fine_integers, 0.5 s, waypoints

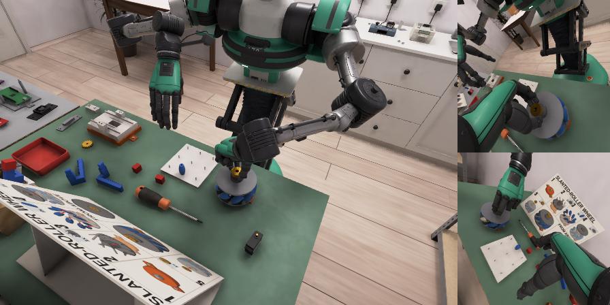R 453 -102 987, 0 0 -100, 91 42 0, 96, tips 15 -12 123, 21 106 124, 4 106 125, -13 107 122, -28 104 102. L 514 118 915, 1 0 -100, 68 73 0, 26, tips 15 -26 124, 24 -67 125, 6 -67 125, -10 -41 66, -21 -39 60. Base. Camera 935 265 1408, -66 -28 -69, -42 91 4
45312,-10216,98664,16881,26430,10,9600,1495,-1197,12308,2110,10566,12423,396,10619,12530,-1254,10669,12162,-2815,10436,10223,51406,11759,91510,11451,29169,-20,2637,1480,-2559,12415,2357,-6708,12547,604,-6683,12535,-989,-4061,6568,-2092,-3947,5979,0,0,0

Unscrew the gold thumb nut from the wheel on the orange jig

45283,-10193,98695,16880,26434,23,9600,1493,-1193,12310,2112,10562,12425,393,10616,12531,-1256,10666,12164,-2816,10434,10224,51317,11736,91494,14331,27917,85,788,1620,-4614,11834,2281,-5745,12262,596,-5735,12152,-990,-4062,6270,-2092,-3948,5680,1,0,0
